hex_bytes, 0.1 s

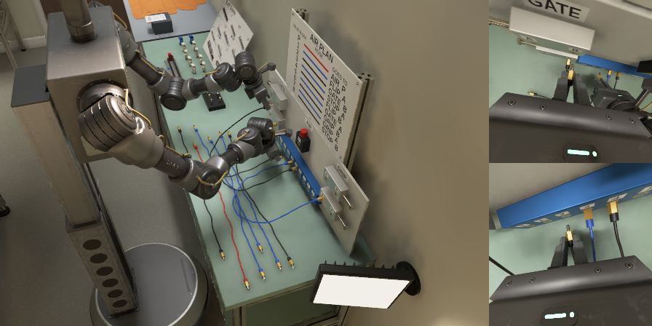R 125 1110 1137, 34 91 24, 31 14 -94, 12. L 84 953 1257, 39 91 13, 32 0 -95, 12. Base. Camera 1177, 0 71 70, 100 0 0

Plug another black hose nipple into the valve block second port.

83380480C800800800FFF8367FC81B800800800FF5800800800
